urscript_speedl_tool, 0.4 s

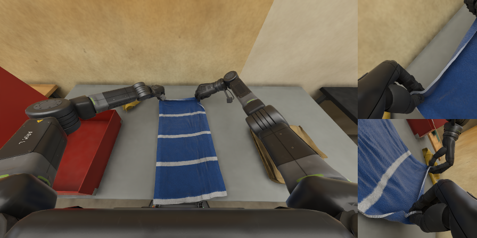R 131 538 566, -23 91 34, -97 -18 -17, 0, tips 15 41 125, 22 51 126, 4 51 127, -12 47 122, -28 49 109. L -108 538 568, 9 97 21, -37 22 -90, 0, tips 14 -43 124, 22 -53 126, 5 -55 127, -13 -47 121, -28 -49 110. Base. Head 0 52. Camera 600, 0 80 60, 100 0 0

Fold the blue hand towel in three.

speedl(in_tool([-0.045, -0.025, 0.070, 0.16, -0.35, 0.29]), a=5) # right
rq_move(255) # right
set_thumb([0.000, 0.000, 0.000]) # right
set_index([0.000, 0.000, 0.000]) # right
set_middle([0.000, 0.000, 0.000]) # right
set_ring([0.000, 0.000, 0.000]) # right
set_little([0.000, 0.000, 0.000]) # right
speedl(in_tool([-0.028, -0.058, 0.065, 0.05, -0.01, 0.03]), a=5) # left
rq_move(255) # left
set_thumb([0.000, 0.000, 0.000]) # left
set_index([0.000, 0.000, 0.000]) # left
set_middle([0.000, 0.000, 0.000]) # left
set_ring([0.000, 0.000, 0.000]) # left
set_little([0.000, 0.000, 0.000]) # left
set_base([0.000, 0.000, 0.000])
set_head([0.00, 0.00])
